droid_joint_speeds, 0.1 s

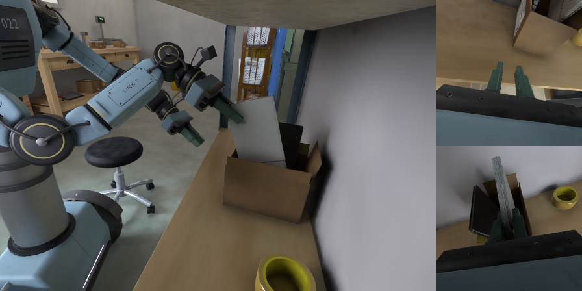R joints 43 -5 -30 83 -27 -83 -132, 647 -108 872, 81 -30 -51, -37 -93 -4, 14. L joints 38 29 -61 99 13 -50 -131, 550 58 722, 74 -35 -57, -37 -92 9, 23. Torso joints 158. Camera 560 -609 1041, 8 89 -44, 100 -6 6

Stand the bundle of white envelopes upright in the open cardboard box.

[0.19, 0.01, 0.34, -0.34, 0.52, -0.02, -0.21, 1.00, 0.00, 0.00, 0.00, 0.00, 0.00, 0.00, 0.00, 0.79, 0.000]
